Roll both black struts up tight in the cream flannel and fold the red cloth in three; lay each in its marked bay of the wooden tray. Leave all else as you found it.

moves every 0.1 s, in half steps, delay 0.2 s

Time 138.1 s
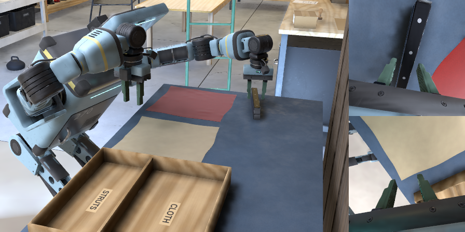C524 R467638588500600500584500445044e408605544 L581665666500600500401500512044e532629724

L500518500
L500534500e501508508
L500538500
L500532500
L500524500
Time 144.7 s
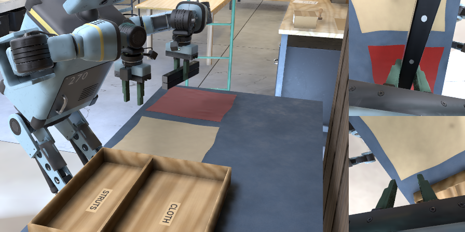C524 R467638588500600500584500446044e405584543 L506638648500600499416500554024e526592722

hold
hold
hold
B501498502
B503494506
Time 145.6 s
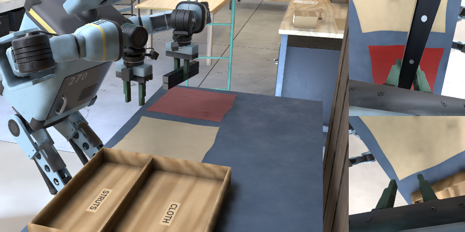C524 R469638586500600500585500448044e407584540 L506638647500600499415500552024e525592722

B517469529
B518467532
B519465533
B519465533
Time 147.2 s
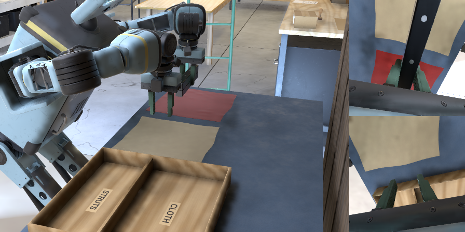C524 R490638565500600500595500470044e443584504 L512638633500600499404500530024e511592710

R505506486 L518510473
R510512473 L540524443
R515516459 L558536416
R517518455 L567540405
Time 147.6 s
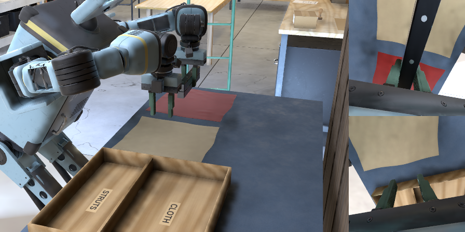C524 R491639563500600500596500470044e442584504 L514640629500600499405500530024e511592708

R519520453 L571542399e512520393
R518520451 L572542397500502498500e502520384
R517518453 L569542401e494522383
R515518457500502500500e489510489 L565540408e486522389
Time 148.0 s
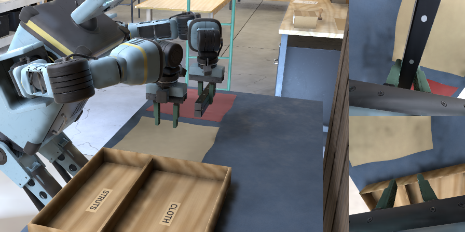C524 R495643553500600500595500470044e440588500 L529648608499600500405499530024e515597688

R515512463 L558540418e478526394
R514512469 L549548429e471530404
R510516471 L540558443e468544411
R512510471 L527560464e476548440
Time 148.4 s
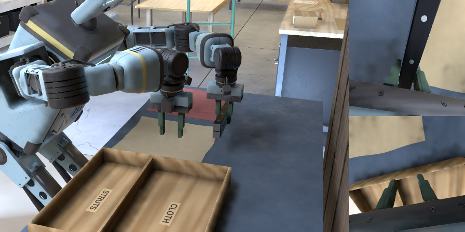C524 R498646544500600500595500470044e437590498 L541658589499600500405499531024e512602663

R510510473 L513562483
R510510477 L506546496
R507508480 L502528498500500498508
R505506484 L500512500
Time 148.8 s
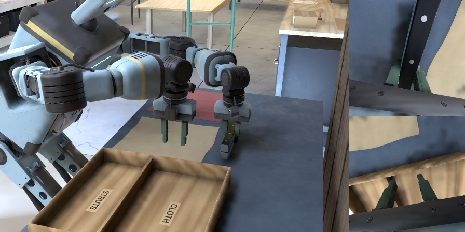C524 R501649538500600500595500470044e436593497 L546671582500600500405500531024e507611649

R505506486 L500504500500500500523
hold
hold
hold
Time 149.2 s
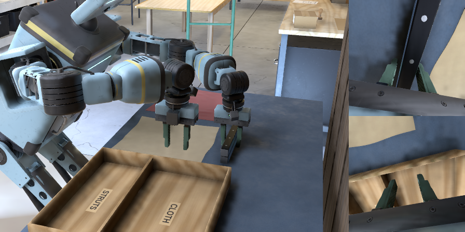C524 R502651535500600500595500470044e435594496 L546674582500600500405500531046e506613649

L500496500
L500484500
L500466502
L502438506
R502500504 L501422516
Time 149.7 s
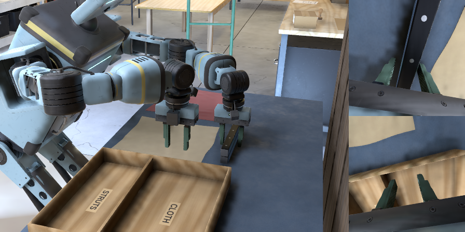C524 R502651535500600500595500470044e435594496 L546673582500600500405500531047e506613649

R509504517 L495434536
R516510535 L486460553e529474574
R524516556 L477478567e529480592
R531520568 L469490570500500502497
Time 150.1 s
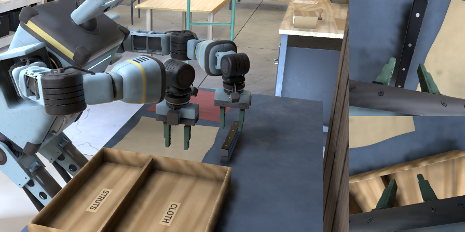C524 R503651536500600500595500470044e437594497 L546659586500600500405500531047e509606654

R537524577 L461504565500500502497
R538522581 L456516557
R535522577e554500552 L458520549
R529520568 L465516542
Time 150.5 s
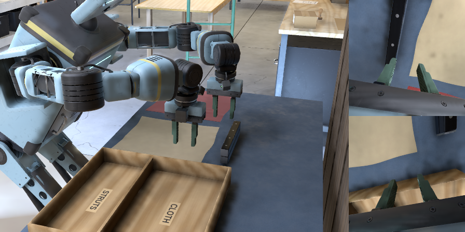C524 R509655550500600500595500470044e447595504 L540656601500600500405500531044e515604674

R524514554 L471512534
R519510539 L480510525
R511506521 L489506511
hold
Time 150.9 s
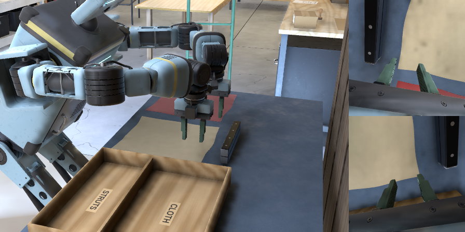C524 R515659565499600500595500470044e458596515 L532659610500600500405500531044e516606686

hold
L500500500
R500508500 L500508502
R498534500 L500534502e500510502
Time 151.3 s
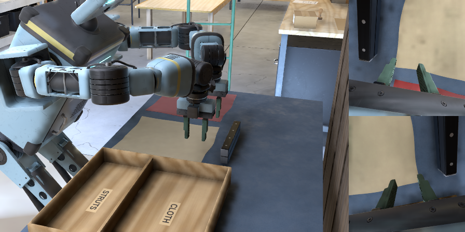C524 R517660568500600500595500470044e460596517 L531660611500600500405500531044e516607688

R498560500 L500560502
R498566500 L500566502
R500558500500502500500 L500560502
R500540500 L500540500
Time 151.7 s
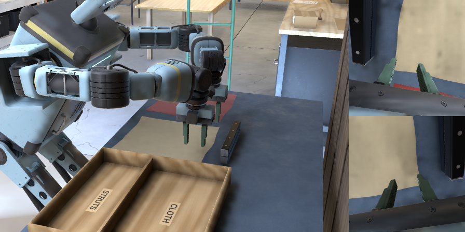C524 R516667568500600500595500470044e460599517 L531667612500600500405500531044e516609688

R500524500 L500524500
R500512500 L500510500
L500510500502500500497
hold
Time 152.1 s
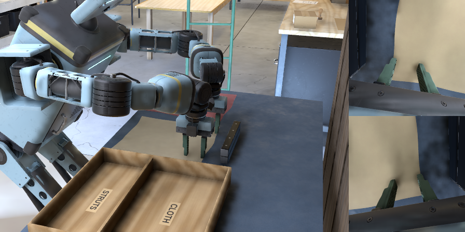C524 R516675568500600500595500469044e461604517 L530675612500600500405500531044e516614688

L500510500500500500500
hold
hold
R498510500500500500490 L500508500500500500490
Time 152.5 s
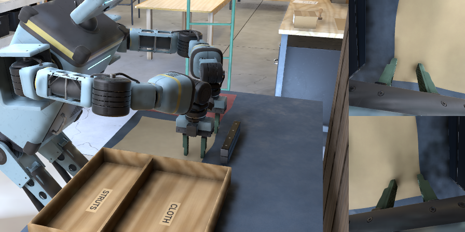C524 R516675568500600500595500469044e461604517 L530675612500600500405500531042e516614688

R496508502500500500490 L498508502500500500490
R494508502500500500490 L496508502500500500492
R494508502500500500490 L492508503500500500490
R490508501500500500490 L492508503502500500490
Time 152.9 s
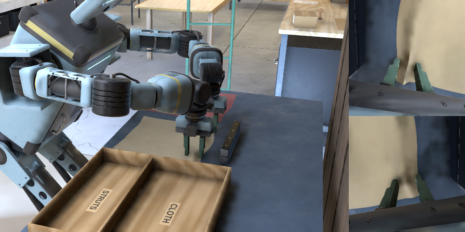C524 R516675568500600500595500469034e461604517 L530675612500600500405500531032e516614688

R490508503500500500490 L492508503502500500490
R492508501500500500490 L492508503500500500492
R490508501500500502490 L492508505500500502494
R490508501500500502493 L492508505
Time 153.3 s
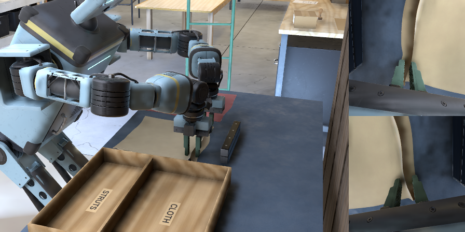C524 R515675569501600500595499469024e460604516 L529675612501600500405501531012e516614689

R490508503500498502493 L492506503502500502495
R490504503 L490504503
R490500501500500502495 L490500503
L494500504500500500500
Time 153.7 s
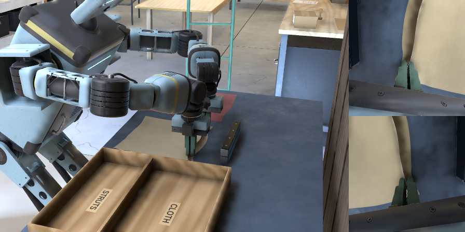C524 R513675569501600500595499469004e460604516 L527675613500600500405500531002e516614690

R496500502500500500500
R498500502
R500500500
R502496498 L500496500
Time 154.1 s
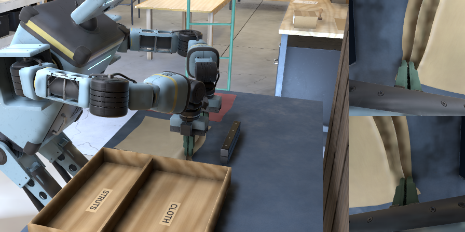C524 R512675570500600500595500469002e459604515 L526675613500600500405500531002e516614690

R502480500 L502480500e502482496
R504460498e498478500 L504460498
R512442495e500470504 L512442497
R523434492e502466506 L521434493
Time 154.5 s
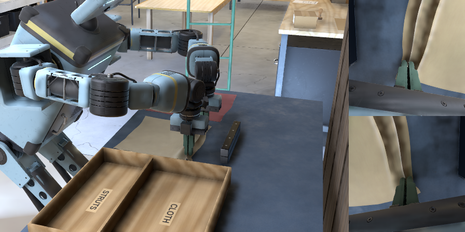C524 R512673570500600500595500469002e459603515 L526673613500600500405500531002e516613690

R533436490 L533436488
R543446487 L543444485
R549462484 L547460485
R553472482 L551472484
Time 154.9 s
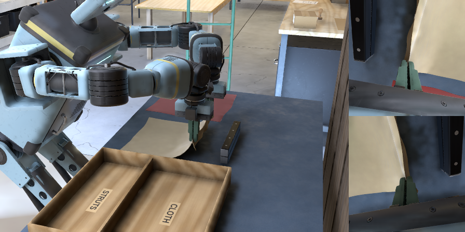C524 R517660568500600500595500469002e459596517 L531660612500600500405500531002e516606688

R551486484 L551486484
R551496482 L553496484
R553500482 L553500484
R553502482 L551502484
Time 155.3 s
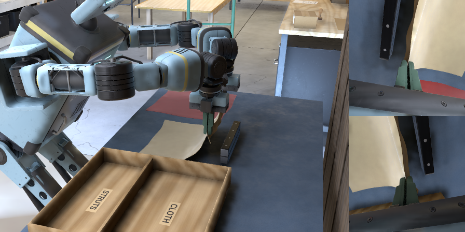C524 R527654564500600500595500469002e463595522 L541654609500600500405500531002e515603681

R549508484 L547508485
R543514485 L543514487
R533518488 L533518490
R521516493500500498522 L521516493500500498522
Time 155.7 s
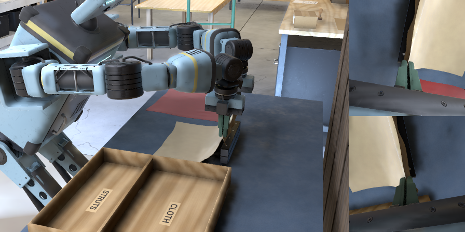C524 R539654561500600500595500469002e468597530 L552654605500600500405499531002e514604672

R508510497 L508510497
L502504498
hold
R500500500500500500524 L500500500500500500524
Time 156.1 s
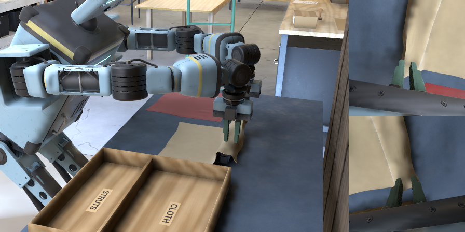C524 R544657559500600500595500469024e470600534 L557658603500600500405500531019e513606667

R500498500 L498498502
R496496502500500500532 L494496502500500500532
R488496505 L488496503
R484500505500500500510 L484498505500500500510
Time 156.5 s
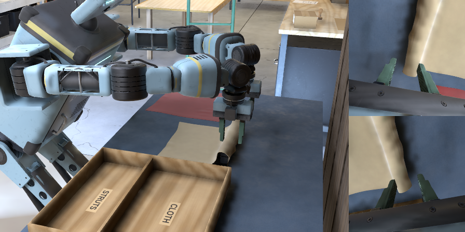C524 R544657559500600500595500469048e470600534 L557658603500600500405500531048e513606667

R484504505 L483502507e505494518
R488506505 L486506505
R492504503
hold
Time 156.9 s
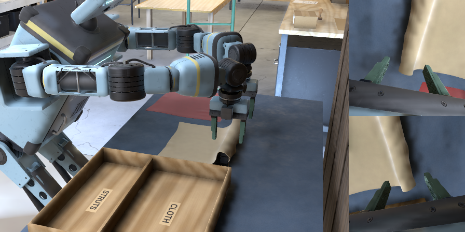C524 R541657560501600500595500469072e469599531 L554657604500600500405500531072e514605671

hold
hold
hold
R500522500 L500522500
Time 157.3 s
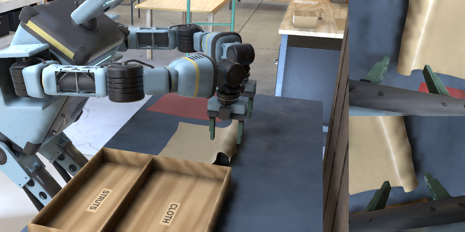C524 R540658560500600500595500469072e468599530 L553658605500600500405500531072e514605672

R500544500 L500544500
R502558500 L502558500
R502554500 L502556500
R500546500 L500548500
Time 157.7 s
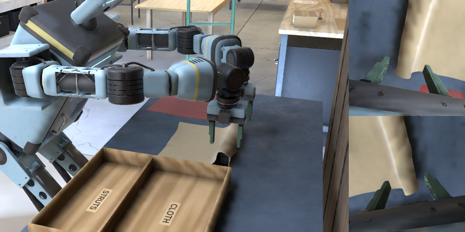C524 R539662560500600500595500469072e468602530 L553662605500600500405500531072e514607672

R500532500500500500496 L500534500500500500496
R500520500 L500520500
R500510500500500500478 L500510500500500500474
R500504500
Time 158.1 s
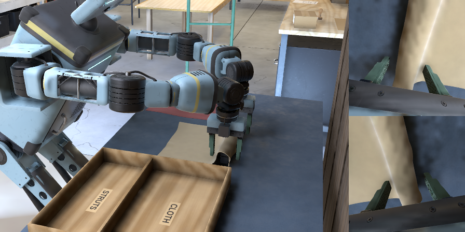C524 R540672560500600500595500469068e469607530 L553673605500600500405500531072e514613672

R500502500
hold
R500500500500500500476 L500500500500500500476
hold
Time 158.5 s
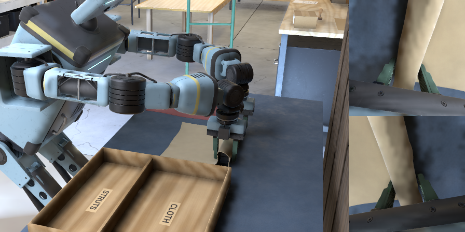C524 R540674560500600500595500469046e469608531 L553674605500600500405500531046e514614671

hold
R500500500
R500500500500502500490 L500500500500500500490
R500500500500502500490 L500500500500500500490
R500500500500502500490 L498500500500500500490
